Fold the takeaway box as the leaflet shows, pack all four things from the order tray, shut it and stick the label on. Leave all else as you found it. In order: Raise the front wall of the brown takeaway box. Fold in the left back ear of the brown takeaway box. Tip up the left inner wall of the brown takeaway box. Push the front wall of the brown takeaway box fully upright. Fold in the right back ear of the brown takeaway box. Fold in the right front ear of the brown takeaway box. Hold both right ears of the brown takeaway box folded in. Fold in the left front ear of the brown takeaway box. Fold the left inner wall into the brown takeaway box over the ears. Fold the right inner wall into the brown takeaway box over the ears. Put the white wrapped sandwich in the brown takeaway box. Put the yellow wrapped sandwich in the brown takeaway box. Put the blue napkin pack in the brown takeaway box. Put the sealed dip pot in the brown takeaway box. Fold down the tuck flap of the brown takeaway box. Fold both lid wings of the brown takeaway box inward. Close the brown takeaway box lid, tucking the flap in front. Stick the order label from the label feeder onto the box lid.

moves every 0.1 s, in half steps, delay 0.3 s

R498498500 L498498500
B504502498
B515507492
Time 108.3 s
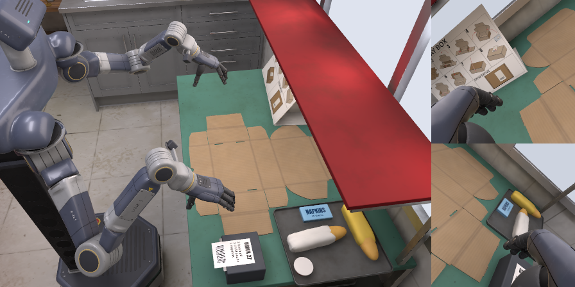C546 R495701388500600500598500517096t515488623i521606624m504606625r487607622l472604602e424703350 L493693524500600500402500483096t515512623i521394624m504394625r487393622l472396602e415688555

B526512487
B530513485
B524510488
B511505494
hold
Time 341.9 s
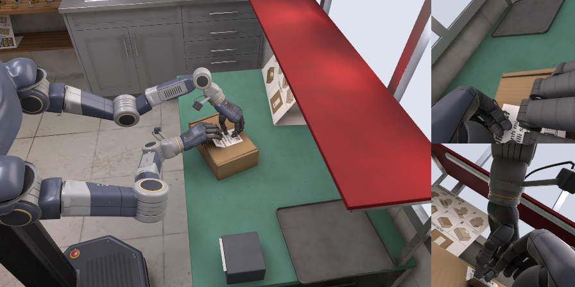C546 R497715471573558536554419523025t515524624i521564626m504564625r488565622l473567609e457678374 L512719480500600500408500539013t517467625i521439625m504440625r487439622l472437609e417693482

hold
Lt496500499
Rt500502499 L496516502t499500500i500498501
L496520502t501500500
L494524502
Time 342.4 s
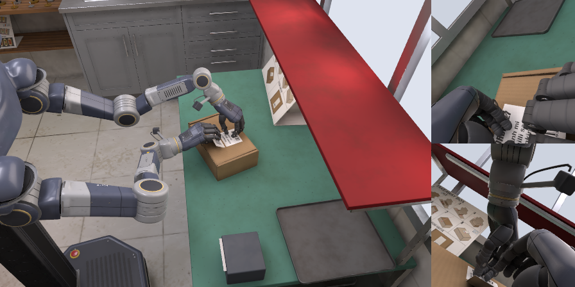C546 R496714471573559536554419523022t514528624i521564626m504564625r488565622l473567609e457678374 L512719480501600500408501539013t514467624i521439625m504439625r487439622l472437609e417693482

Rt500501500 L494526502t502500500
R492500497 L494528502m500499501
R487500493
R485500491 Lt503500501i500496501
R487500491
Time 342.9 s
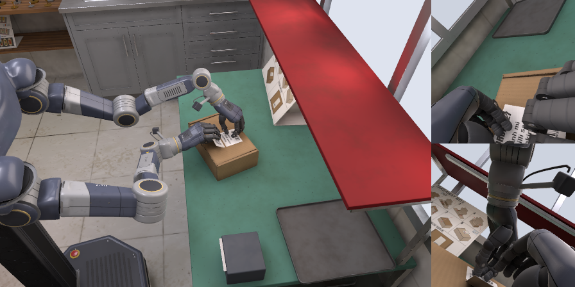C546 R496714471573558536554419523022t514527624i521564626m504564625r488565622l473567609e457678374 L513719480502600500408502539012t513467624i521440625m504439625r487439622l472437609e417694482

R489502493
R490502495 Lt504500501
R494502498
R498500500 Lm500500501
Lt504501500
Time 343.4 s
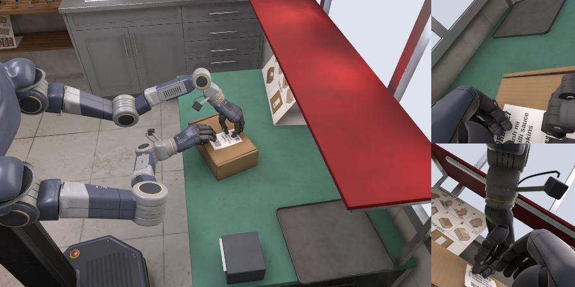C546 R491714469572559536554419523021t515528624i521564626m504564625r488565622l473567609e457678372 L512719480501600500408501539012t514466624i521439626m504439625r487439622l472437609e417693482

hold
Lt504501500
L494528502
hold
R502502502
Lt505501501
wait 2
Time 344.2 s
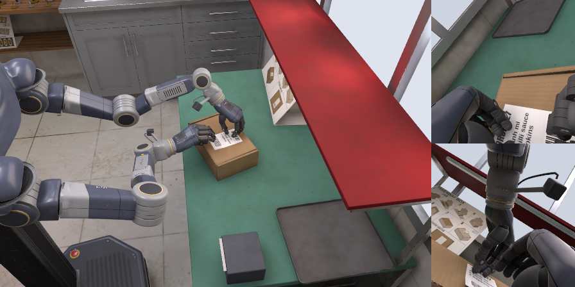C546 R491714469572559536554419523021t515528624i521564626m504564625r488565622l473567609e457679372 L513719480502600500408501539012t514467624i521440625m504440625r487439622l472437609e417693482

R492502493 L494526500t505501500
R483506487500498500500 L494524500
R470510478498498500500e501502486 L496520498
R460512471498498498500e501502484 L496516496
R458516471498496498500e499508484 L494514496t501501500i500497501
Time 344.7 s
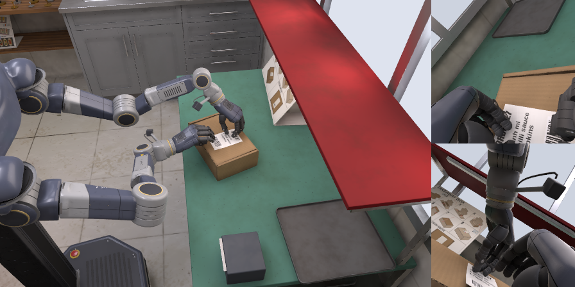C546 R490715468572559536554419524021t515528624i521564626m504564625r488565622l473567609e457679372 L513719480501600500408501539012t516467624i521439626m504440625r487439622l472437609e417693482

R462524473e499510486 L494512496m500498501
R474534480498498500500e494518496 Lt499500500m500497501
R487544491e492524503 Lt497500500i500496501
R500546498 Lt497499500
R506542504 Lt497499500
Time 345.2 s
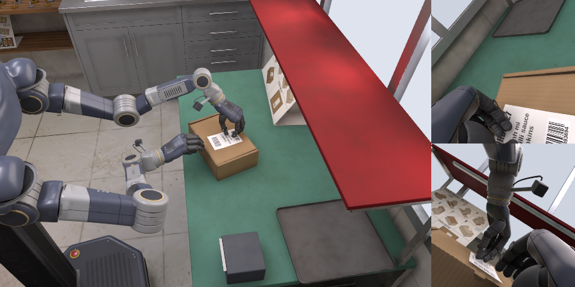C546 R480720461572559538552419526021t515528624i521564626m504564625r488565622l473567609e457681368 L513719480501600500408501539012t519468624i521440625m504441625r487439622l472437609e417693482

R512528505
R514516505 L492512495t498500500i501496501
R510508503 L485512491
L475512486
R500500500 L463512481
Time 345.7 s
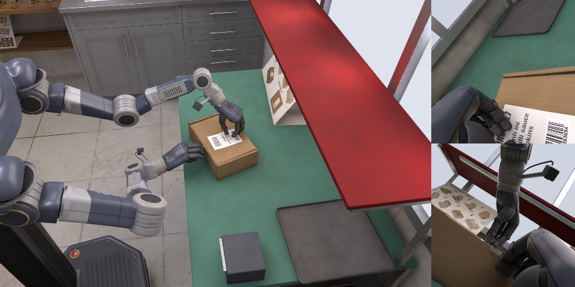C546 R481730462572559537552419527021t515528624i521564626m504564625r488565622l473567609e455686370 L513719480501600500408501539012t516467624i520440625m504440625r487439622l472437609e417693482

L458512479i501499500m499499500
L456512478
L456512478t501500500i500501500
Rm499501500 L456512476
L456510476m501500500
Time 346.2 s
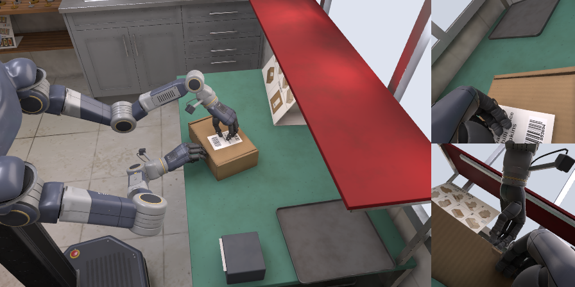C546 R482731462572559537552419527021t515528624i521564626m504564625r488565622l473567609e455687370 L506719476501600500408501539014t514467624i521437626m504438625r487439622l472437609e413700481

L459510481i500501500
R498498500 L467510485t501503501m501501500
R492496495 L479502492t500501500i500502500
R485494491t500496501i500505500m500507501r500505500l500505500 L484494499t500505500i500496500m500497500r500495500l500495500
R478486476498500502500t500490500i500511500m500511500r500510500l500510500e505490486 L483478511500498500500t500513500i500487500m500488500r500488500l499487500
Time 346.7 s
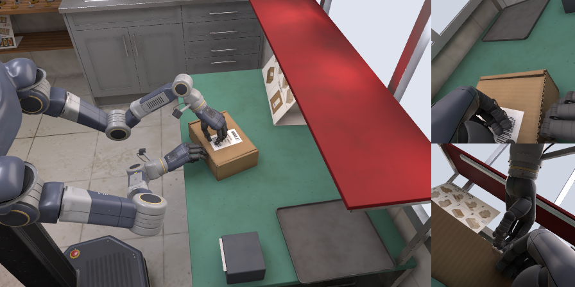C546 R482731462572559537552419527021t515528624i521564626m504564625r488565622l473567609e455687370 L496719471501600500408501539013t515466624i521438626m504438625r487439622l472437609e407708479

R473474460498500506500e511480469 L478462524500494496500t500521500i500481500m500484500r500481500l498480500
R481456436495500510500e515464439 L464458549498486494500i500483500m500486500r501486500l500486500
R495442417491500513500e515446413 L450462570499480492500t500511500m500489500r500489500l502493500
R503436408491500517500m501500500e510428398 L441464586499476490500l501496500
R505436410491500517500e500424396 L439466589497476488500
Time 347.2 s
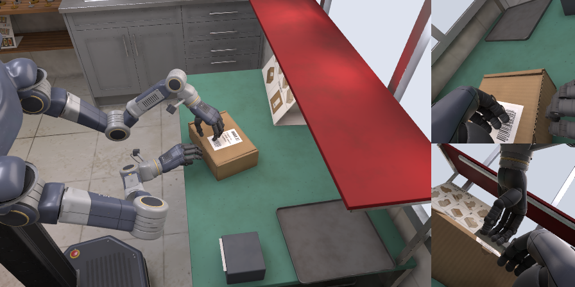C546 R478727456570561537555421528040t514520624i521574626m503575625r488575622l473576610e456685366 L491714474502600500407502536043t515482625i521424626m504425625r487424622l471421610e406710480

R504448428493500513500e492434419 L437468591497476488500l500498500
R502466450495500510500 L437468591499476490500
R500482476l500501500 L441468592499474490500
L443472586497476490500
L455478567499482492500
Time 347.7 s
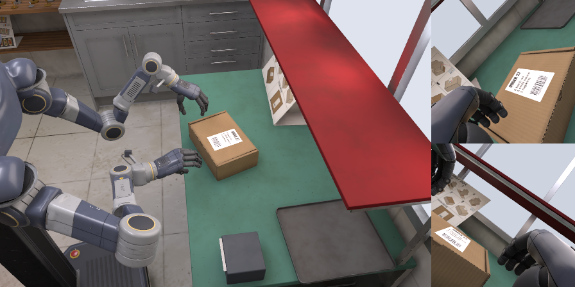C546 R478712433561573532565432534042t514518624i521575626m504575625r488575622l473577609e457667341 L476705498513599499402513514057t515490625i521417626m504417625r487416622l472414609e397715486

L470484544500488496500
L484490521500494498500
hold
hold
hold
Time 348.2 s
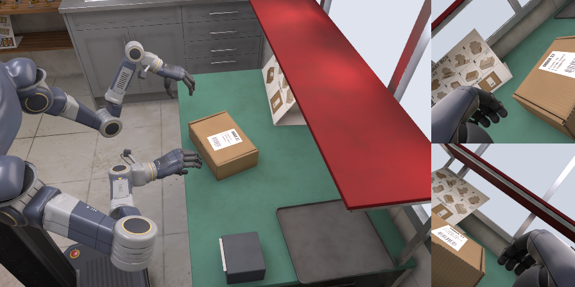C546 R478710432560574531566433534042t514518624i521575626m504575625r488575622l473578609e456664337 L465699516521598501402521497057t515490625i521417626m504417625r487416622l473414609e392716491

hold
hold
hold
R496498498
hold
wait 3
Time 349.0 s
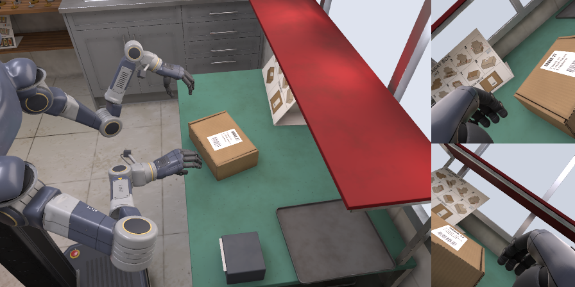C546 R478710432560574531566433534042t514518624i521575626m504575625r488575622l473578609e456664337 L464699516521598501402521496057t515490625i521417626m504417625r487416622l473414609e392716492

hold
hold
hold
hold
hold
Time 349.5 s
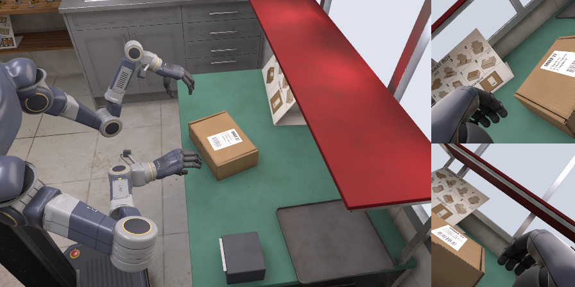C546 R478710432560574531566433534042t514518624i521575626m504575625r488575622l473578609e456664337 L464699516521598501402521496057t515490625i521417626m504417625r487416622l473414609e392716492

hold
hold
hold
hold
hold
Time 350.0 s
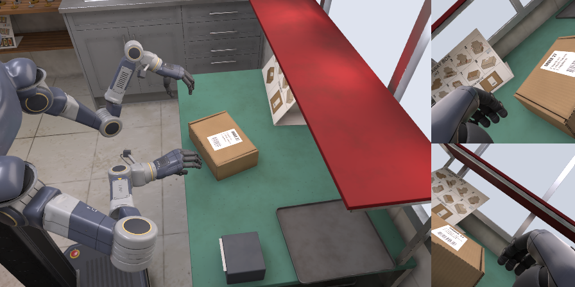C546 R478710432560574531566433534042t514518624i521575626m504575625r488575622l473578609e456664337 L464699516521598501402521496057t515490625i521417626m504417625r487416622l473414609e392716492

done
